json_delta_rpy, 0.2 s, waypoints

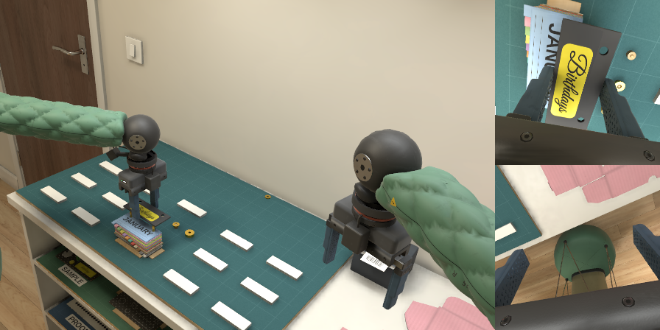R 651 -85 1091, 0 0 -100, 0 -100 0, 110. L 591 494 899, 0 0 -100, 98 20 0, 49. Camera 144 -369 1606, 58 64 -51, 77 -64 6

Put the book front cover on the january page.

{"right": {"position": {"x": -0.2, "y": 0.1, "z": 0.0}}, "left": {"position": {"x": -26.4, "y": -4.8, "z": -1.3}, "rotation": {"roll": -0.1, "pitch": 0.4, "yaw": 0.0}, "grip": 0.40}}
